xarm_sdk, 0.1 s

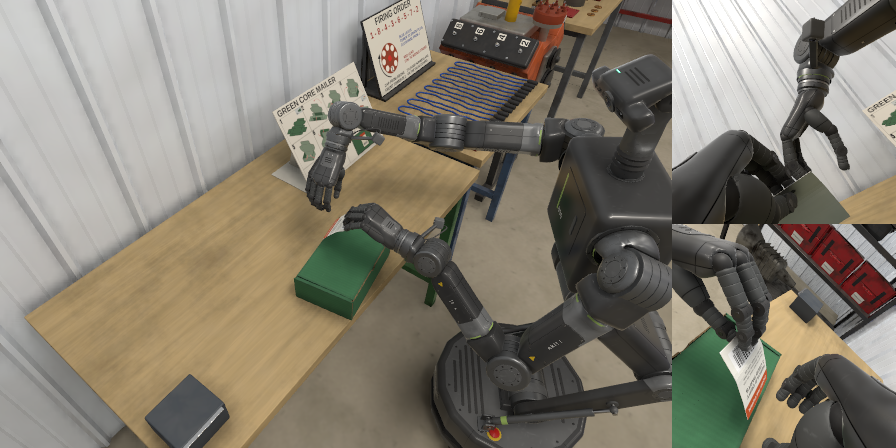R 651 -55 996, 0 1 -100, 33 94 1, 40, tips 15 19 124, 21 74 126, 4 74 125, -13 75 122, -27 77 110. L 583 17 1007, 75 -41 -53, -50 18 -85, 0, tips 15 -41 124, 20 -54 125, 4 -53 126, -13 -52 121, -28 -51 109. Base. Camera 510 817 1796, 10 -70 -71, -99 -14 0
right.set_servo_cartesian([650.8, -55.1, 995.8, 179.6, -0.2, 160.7])
right.set_gripper_position(355)
right.move_thumb(15.0, 19.1, 124.0)
right.move_index(20.9, 74.0, 125.7)
right.move_middle(4.0, 74.5, 125.1)
right.move_ring(-12.6, 75.3, 122.0)
right.move_little(-27.2, 77.0, 109.6)
left.set_servo_cartesian([583.3, 17.1, 1007.0, -121.9, -4.1, -116.0])
left.set_gripper_position(0)
left.move_thumb(14.5, -41.4, 123.9)
left.move_index(20.5, -54.1, 124.6)
left.move_middle(3.6, -53.3, 126.4)
left.move_ring(-12.6, -51.8, 120.9)
left.move_little(-28.0, -50.7, 108.8)
base.move(0.0, 0.0, 0.0)

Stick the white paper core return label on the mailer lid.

right.set_servo_cartesian([653.0, -48.2, 987.6, 179.6, -0.2, 160.7])
right.set_gripper_position(353)
right.move_thumb(15.1, 19.1, 123.9)
right.move_index(20.9, 74.1, 125.2)
right.move_ring(-12.7, 76.0, 121.9)
right.move_little(-27.2, 77.2, 109.6)
left.set_servo_cartesian([584.5, 16.0, 993.8, -122.1, -3.0, -116.0])
left.move_thumb(14.6, -45.0, 122.8)
left.move_index(20.3, -51.5, 123.7)
left.move_middle(3.9, -51.3, 124.9)
left.move_ring(-12.5, -51.0, 120.8)
left.move_little(-28.0, -50.9, 108.9)
base.move(0.0, -0.1, 0.0)
